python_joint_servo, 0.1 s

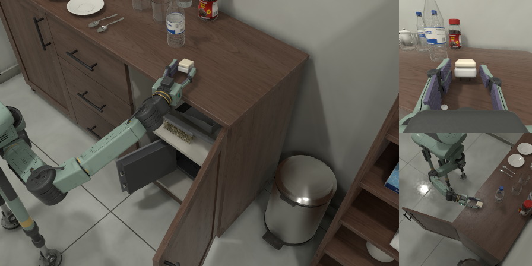R joints 105 106 -72 87 -12 35 122, 729 -377 830, 95 30 0, 30 -95 0, 57. Torso joints 183. Camera -72 -1126 1749, 51 42 -75, 66 -75 2
arm.servo_j([1.824, 1.844, -1.260, 1.511, -0.209, 0.609, 2.135])
arm.gripper.move(0.057)
torso.move(0.183)

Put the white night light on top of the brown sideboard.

arm.servo_j([1.823, 1.846, -1.260, 1.508, -0.209, 0.611, 2.136])
arm.gripper.move(0.076)
